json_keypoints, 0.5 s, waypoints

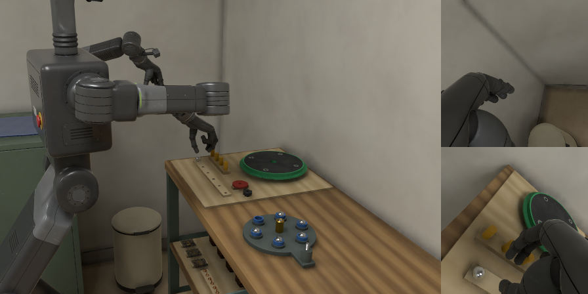R 458 89 76, 4 -1 -100, 99 -11 4, 28, tips 15 25 125, 24 68 126, 6 68 126, -10 40 66, -21 39 59. L 400 429 223, 0 0 -100, -85 -53 0, 96, tips 15 12 123, 21 -106 124, 4 -106 125, -13 -107 122, -28 -104 102. Base. Camera -252 -1316 668, 46 82 -35, 88 -48 3
{"right": {"points": [453.7, 90.3, 195.7, 434.7, 91.2, 74.9, 481.9, 85.9, 76.8], "thumb": [15.2, 25.4, 124.5], "index": [23.6, 67.8, 125.6], "middle": [6.5, 68.2, 125.6], "ring": [-10.3, 40.5, 65.8], "little": [-21.5, 38.9, 59.4]}, "left": {"points": [400.6, 429.3, 343.4, 351.3, 398.7, 223.5, 449.6, 460.3, 223.4], "thumb": [15.0, 12.0, 123.1], "index": [21.1, -105.7, 124.2], "middle": [4.0, -106.2, 125.3], "ring": [-12.6, -106.9, 121.5], "little": [-28.2, -104.4, 102.2]}, "base": [0.0, 0.0, 0.000]}

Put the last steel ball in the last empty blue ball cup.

{"right": {"points": [451.3, 120.5, 193.4, 433.3, 120.3, 72.3, 481.1, 118.4, 74.7], "thumb": [15.4, 25.4, 124.5], "index": [23.6, 67.9, 125.6], "middle": [6.5, 68.1, 125.8], "ring": [-10.4, 40.7, 65.8], "little": [-20.9, 38.9, 59.0]}, "left": {"points": [400.5, 428.6, 343.6, 351.2, 398.0, 223.6, 449.5, 459.6, 223.6]}, "base": [0.0, 0.2, 0.000]}
